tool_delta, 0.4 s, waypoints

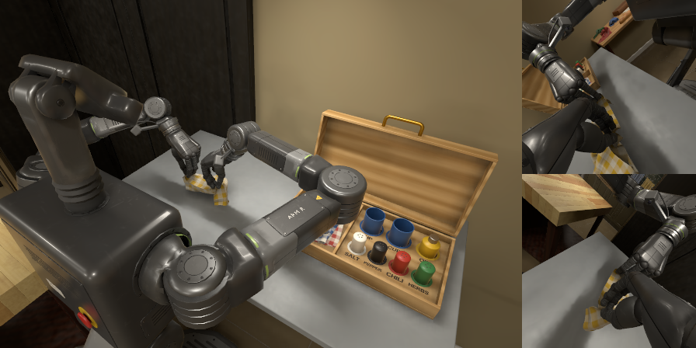R -149 597 715, -1 100 0, -89 0 46, 0, tips 15 38 125, 24 53 125, 7 51 126, -10 43 56, -22 42 51. L -251 597 778, 0 100 0, -80 0 60, 1, tips 16 -40 125, 23 -58 124, 6 -52 127, -10 -43 56, -22 -42 51. Base. Camera 724, -1 62 79, 100 1 0

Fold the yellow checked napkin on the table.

R515488514500499487500t501513495i499496499m499493496r500500500l501499501 L516481516500500498499t500487496i500502500m499508496r500500500l501501501
